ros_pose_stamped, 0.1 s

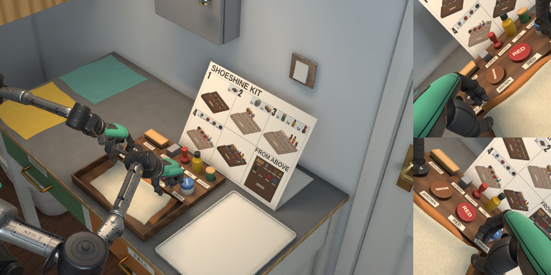R 571 -244 65, 1 1 -100, 97 22 1, 26, tips 15 26 124, 24 67 126, 6 67 125, -10 40 66, -21 39 60. L 551 -45 64, 0 0 -100, -100 8 0, 27, tips 15 -26 124, 24 -67 125, 6 -67 125, -10 -40 66, -21 -39 60. Base. Camera -64 -1127 1172, 51 57 -65, 75 -67 1
right_pose: {position: {x: 0.5709, y: -0.2443, z: 0.0646}, orientation: {x: 0.623, y: 0.782, z: 0.006, w: 0.002}}
right_gripper: {position: 0.0263}
right_thumb: {thumb_x: 0.0152, thumb_y: 0.0258, thumb_z: 0.1241}
right_index: {index_x: 0.0235, index_y: 0.0669, index_z: 0.1257}
right_middle: {middle_x: 0.0063, middle_y: 0.0673, middle_z: 0.1252}
right_ring: {ring_x: -0.0101, ring_y: 0.0402, ring_z: 0.0665}
right_little: {little_x: -0.0210, little_y: 0.0393, little_z: 0.0595}
left_pose: {position: {x: 0.5513, y: -0.0451, z: 0.0644}, orientation: {x: -0.680, y: 0.733, z: 0.000, w: 0.000}}
left_gripper: {position: 0.0265}
left_thumb: {thumb_x: 0.0150, thumb_y: -0.0258, thumb_z: 0.1243}
left_index: {index_x: 0.0237, index_y: -0.0674, index_z: 0.1255}
left_middle: {middle_x: 0.0063, middle_y: -0.0673, middle_z: 0.1254}
left_ring: {ring_x: -0.0101, ring_y: -0.0400, ring_z: 0.0659}
left_little: {little_x: -0.0212, little_y: -0.0389, little_z: 0.0596}
base: {forward: 0.0000, left: 0.0000, turn_left: 0.000}

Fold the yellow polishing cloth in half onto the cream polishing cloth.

right_pose: {position: {x: 0.5692, y: -0.2360, z: 0.0941}, orientation: {x: 0.623, y: 0.783, z: 0.005, w: 0.001}}
right_gripper: {position: 0.0267}
right_thumb: {thumb_x: 0.0147, thumb_y: 0.0256, thumb_z: 0.1245}
right_index: {index_x: 0.0236, index_y: 0.0669, index_z: 0.1257}
right_middle: {middle_x: 0.0063, middle_y: 0.0671, middle_z: 0.1252}
right_ring: {ring_x: -0.0102, ring_y: 0.0403, ring_z: 0.0658}
right_little: {little_x: -0.0207, little_y: 0.0393, little_z: 0.0597}
left_pose: {position: {x: 0.5503, y: -0.0360, z: 0.0939}, orientation: {x: -0.680, y: 0.733, z: 0.001, w: 0.000}}
left_thumb: {thumb_x: 0.0147, thumb_y: -0.0253, thumb_z: 0.1248}
left_middle: {middle_x: 0.0063, middle_y: -0.0679, middle_z: 0.1252}
left_ring: {ring_x: -0.0102, ring_y: -0.0400, ring_z: 0.0658}
left_little: {little_x: -0.0208, little_y: -0.0388, little_z: 0.0597}
base: {forward: -0.0001, left: 0.0000, turn_left: 0.000}
